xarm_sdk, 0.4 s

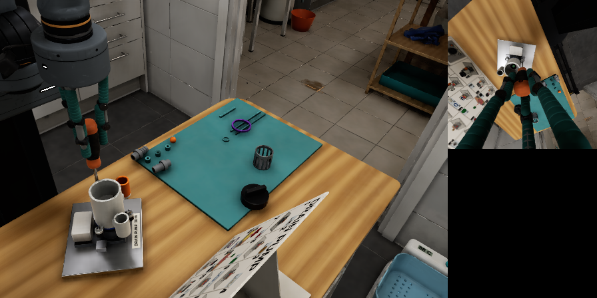R 396 56 237, -2 0 -100, -97 -23 2, 31. Base. Camera 880 -180 672, -47 60 -65, 74 67 8
arm.set_servo_cartesian([396.4, 56.1, 237.1, 178.9, 0.1, -76.7])
arm.set_gripper_position(205)
base.move(0.0, 0.0, 0.0)

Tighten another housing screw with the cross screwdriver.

arm.set_servo_cartesian([396.3, 53.6, 233.5, 178.9, 0.3, -118.9])
arm.set_gripper_position(122)
